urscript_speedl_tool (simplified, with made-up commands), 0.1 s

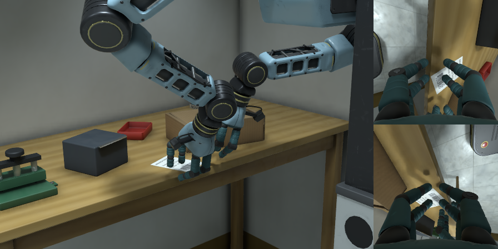R 60 432 1254, -38 92 11, 29 23 -93, 12, tips 19 -15 131, 19 14 131, -19 14 131, -19 -14 131. L -20 454 1185, -39 83 40, -58 -55 59, 27, tips 19 22 131, 19 -21 131, -19 -21 131, -19 21 131. Base. Camera 1274, -1 28 96, 100 2 0

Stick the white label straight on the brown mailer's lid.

right: speedl(in_tool([0.004, 0.010, 0.003, -0.25, 0.06, 0.63]), a=5)
right: rq_move(226)
right: set_thumb([0.000, 0.000, 0.000])
right: set_index([0.000, 0.000, 0.000])
right: set_middle([0.000, 0.000, 0.000])
right: set_ring([0.000, 0.000, 0.000])
left: speedl(in_tool([0.000, 0.000, 0.000, 0.00, 0.00, 0.00]), a=5)
left: rq_move(193)
left: set_thumb([0.000, 0.000, 0.000])
left: set_index([0.000, 0.000, 0.000])
left: set_middle([0.000, 0.000, 0.000])
left: set_ring([0.000, 0.000, 0.000])
set_base([0.000, 0.000, 0.00])
